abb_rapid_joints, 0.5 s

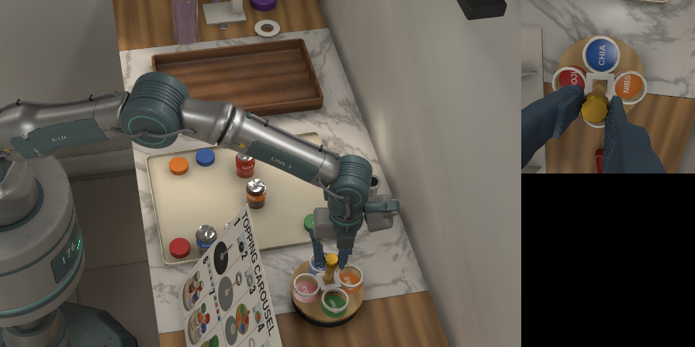R joints -2 57 54 0 68 77, 763 24 143, 1 0 -100, 97 25 0, 28. Torso joints 246. Base. Camera 806 -996 1589, -13 63 -76, 97 23 3
MoveAbsJ [-2.0,57.4,54.3,-0.2,67.7,77.4], vmax, fine, tool0;
g_MoveTo 28.1;
Set_torso [246.0];
Set_base [0.0,0.0,0.0];

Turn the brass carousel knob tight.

MoveAbsJ [-1.1,57.0,55.0,-0.9,68.3,143.4], vmax, fine, tool0;
g_MoveTo 0.2;
Set_base [0.1,0.1,0.0];
